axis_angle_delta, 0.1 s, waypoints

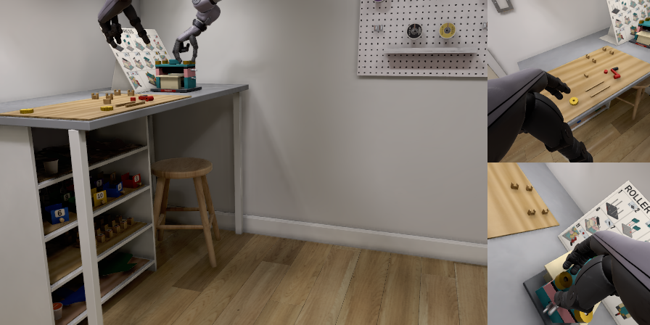R 353 -503 937, 0 -1 -100, 89 46 -1, 38, tips 15 20 125, 23 73 126, 5 73 126, -11 40 66, -27 38 59. L 160 199 1010, -12 -41 -90, -98 22 3, 96, tips 15 10 124, 26 -104 125, 5 -104 126, -11 -40 66, -27 -38 59. Base. Camera -584 1328 998, 34 -91 -24, -94 -35 -1

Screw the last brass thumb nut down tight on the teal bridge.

right position: 0.1 0.1 0.2; rotation: 0.03 0.00 1.00 25.0; gripper: 3.8; thumb: 0.0 -0.1 0.0; index: 0.0 0.0 0.0; ring: 0.0 0.0 0.0; little: 0.0 0.0 -0.1
left position: 0.0 0.0 0.0; rotation: -0.71 -0.26 0.65 1.0; thumb: 0.0 0.1 0.0; index: 0.0 -0.1 0.0; middle: 0.0 0.1 0.0; ring: 0.0 0.0 0.0; little: 0.0 0.0 0.0
base: 0.0 0.0 0.0
